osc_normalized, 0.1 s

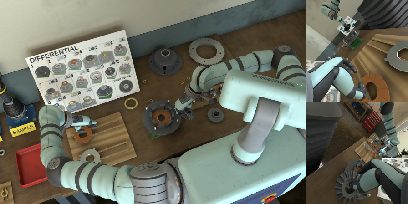R 353 -17 131, 0 -14 -99, 1 99 -14, 1, tips 13 29 104, 14 47 103, 6 38 53. L 475 365 40, 0 -9 -100, 0 100 -9, 18, tips 14 -18 91, 14 -61 92, 5 -36 62. Base. Camera -156 301 1180, 49 -18 -85, -37 -93 -1

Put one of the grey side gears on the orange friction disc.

[0.071, 0.134, -0.004, 0.039, 0.007, 0.000, 1.00, 0.000, 0.000, 0.000, 0.000, 0.000, 0.000, 0.000, 0.000, 0.000, 0.000, 0.000, 0.000, 0.000, 0.000, 0.000, 0.54, 0.000, 0.000, 0.000, 0.000, 0.000, 0.000, 0.000, 0.000, 0.000, 0.000, 0.000, 0.000]
